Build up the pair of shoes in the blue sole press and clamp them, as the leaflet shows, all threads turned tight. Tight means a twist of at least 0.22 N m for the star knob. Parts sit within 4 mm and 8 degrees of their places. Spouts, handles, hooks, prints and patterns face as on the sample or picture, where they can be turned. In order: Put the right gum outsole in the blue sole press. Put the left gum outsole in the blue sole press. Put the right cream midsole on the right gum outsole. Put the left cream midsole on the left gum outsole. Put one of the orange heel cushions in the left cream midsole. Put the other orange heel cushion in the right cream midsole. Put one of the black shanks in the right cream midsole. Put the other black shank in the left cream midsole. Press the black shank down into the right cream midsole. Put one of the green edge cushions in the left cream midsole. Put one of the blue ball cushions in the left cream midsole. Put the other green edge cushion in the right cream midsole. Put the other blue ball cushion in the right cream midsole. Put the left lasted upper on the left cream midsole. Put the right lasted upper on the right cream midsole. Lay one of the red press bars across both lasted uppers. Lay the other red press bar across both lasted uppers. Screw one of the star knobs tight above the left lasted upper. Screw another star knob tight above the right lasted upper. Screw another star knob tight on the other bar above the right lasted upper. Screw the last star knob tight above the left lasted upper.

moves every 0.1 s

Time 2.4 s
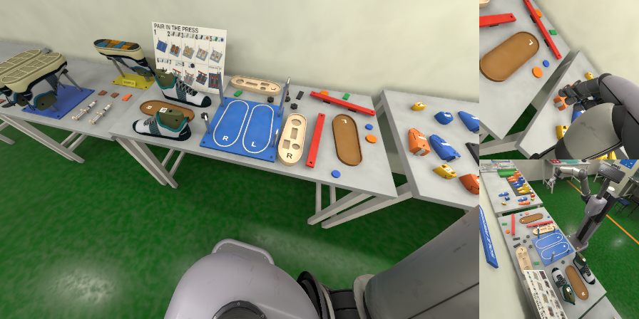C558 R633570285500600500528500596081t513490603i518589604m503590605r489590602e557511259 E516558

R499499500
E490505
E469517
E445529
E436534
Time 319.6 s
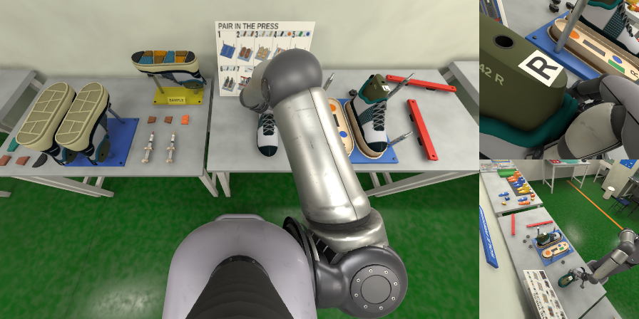C566 R534638369500593537600500498060t510504606i518577606m504577606r490577603e521544301 E500566

hold
hold
R499496498
Rt505534495
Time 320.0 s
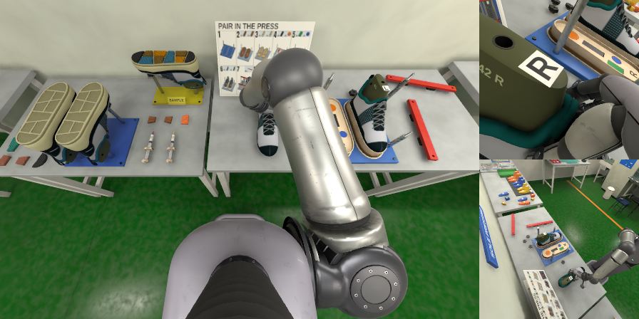C566 R534638369501593537600500498060t510504606i518577606m504577606r489577603e521544301 E500566

R499493498
R499489498
R499485498
R500481498
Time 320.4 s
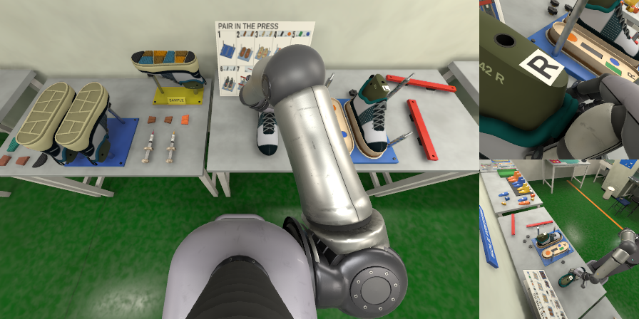C566 R534635369501593537600500498060t511504606i518577606m504577606r489576603e521542301 E500566

R500484498
Rt505534495m499491499
R499494498
hold
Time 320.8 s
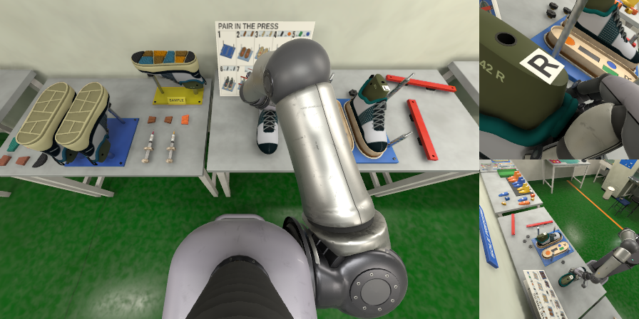C566 R535633369501593537600500498060t513504606i517577606m503577605r489576603e521540300 E500566

hold
R499495498
R499492496
R500488494e504492498
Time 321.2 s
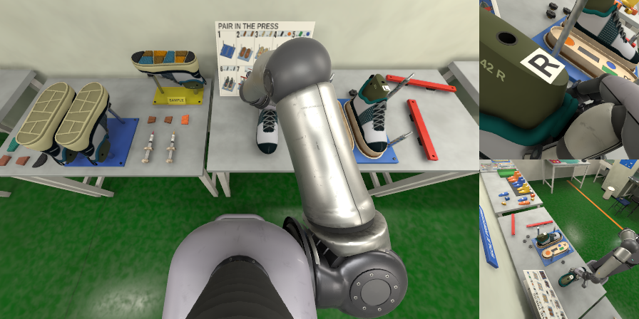C566 R534632368501593537600500498060t513504606i517577606m503576605r489576603e521539299 E500566

R500483492
R501477490
R503473487r500495499
R505468484
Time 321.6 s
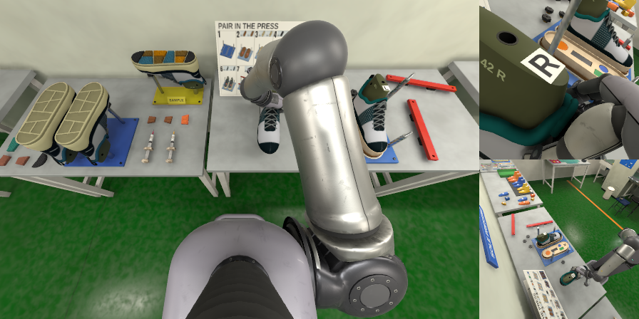C566 R535625365501593537600500498060t513504606i517577606m503576605r489575602e522534297 E500566

R508464481
R513462478r500494500
R518462476500499501500e515466476
R524465475e519467476
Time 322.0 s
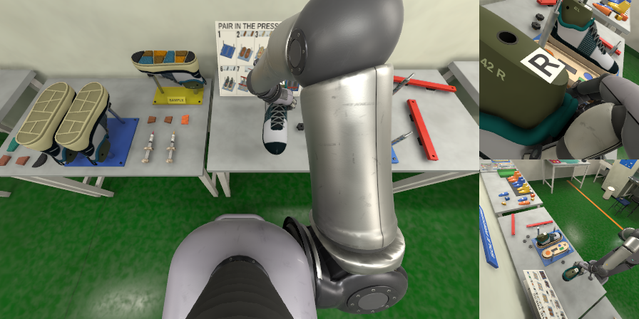C566 R540614358500593537600501498060t513504606i517577606m503576605r489575602e524523290 E500566

R529468475e521470476
R535473477t501534495r500496500
R538477479
R541482483
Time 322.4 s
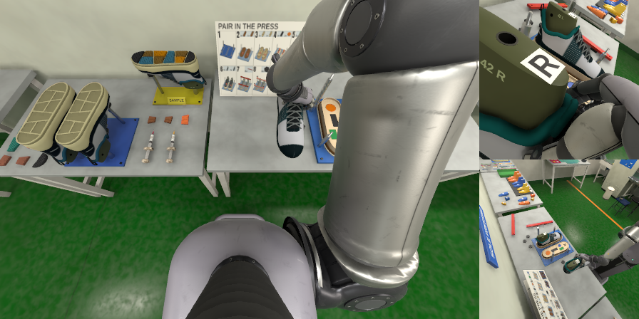C566 R554605351499593537600501499060t512504606i517577606m503576605r489575602e532512280 E500566

R544485486500499501500r500494500e524488487
R546489491e526492492
R547492494e527496495
R547495496e526499498
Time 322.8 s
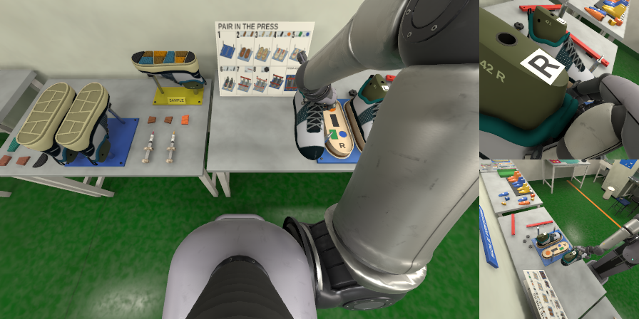C566 R568603349498593537600503500060t512504606i517577606m503576605r489575602e539510278 E500566

R546496497e526501499
R546496498e526502500
R546496498e527503500
R547496498500499500500
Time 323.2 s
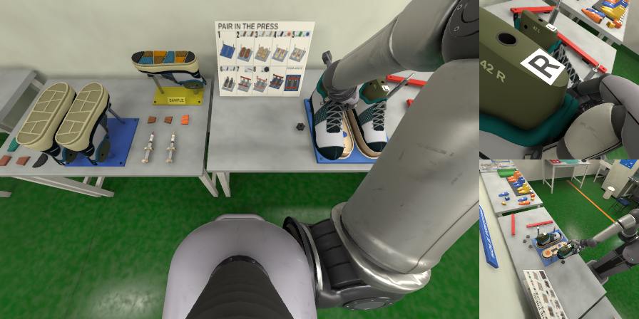C566 R586604348497593537600503500060t512504606i517577606m503576605r489575602e550511278 E500566

R547497499
R547497501
R546497504501500500500
R543499510e534515502
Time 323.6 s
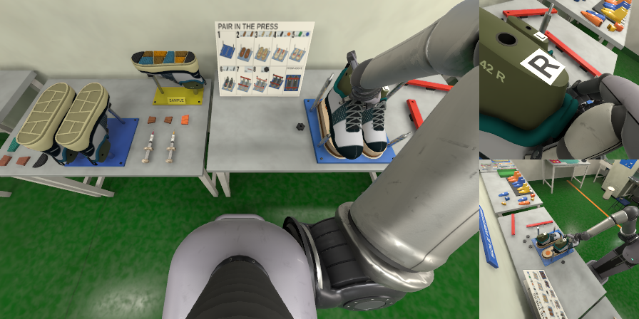C566 R600604349497593537600503501060t512504606i517577606m503576605r489575602e557513278 E500566

R539501516501499501500e535520506
R531507525e531526513
R521512532e522531521
R511520534e514534526
